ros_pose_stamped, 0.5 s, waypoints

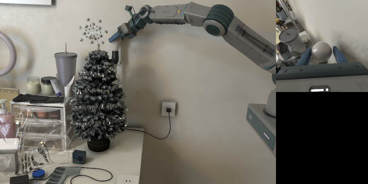R 814 -293 498, 72 -38 -58, -47 -88 -1, 65. Camera 622 1154 668, 5 -96 -29, -100 -6 4
pose: {position: {x: 0.8144, y: -0.2927, z: 0.4983}, orientation: {x: 0.863, y: -0.215, z: 0.445, w: 0.107}}
gripper: {position: 0.0654}

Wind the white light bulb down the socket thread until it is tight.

pose: {position: {x: 0.8152, y: -0.2921, z: 0.5010}, orientation: {x: 0.885, y: -0.079, z: 0.458, w: 0.037}}
gripper: {position: 0.0504}
